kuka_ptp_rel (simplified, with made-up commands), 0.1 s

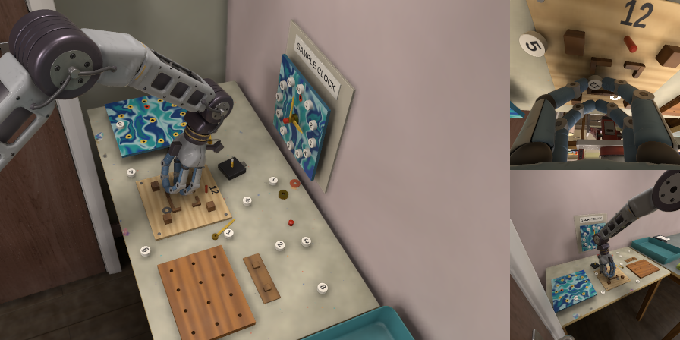R joints -18 49 84 4 70 96, 812 183 834, -40 -6 -92, 16 -99 -1, 17, tips 18 -16 146, 18 17 146, -18 6 143, -18 -6 143. Torso joints 371. Base. Camera 630 -572 1723, 32 60 -73, 91 -40 7

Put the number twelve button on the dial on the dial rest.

PTP_REL {A1 0.07, A2 -0.33, A3 0.03, A4 0.17, A5 0.27, A6 0.35}
GRIP(1.8)
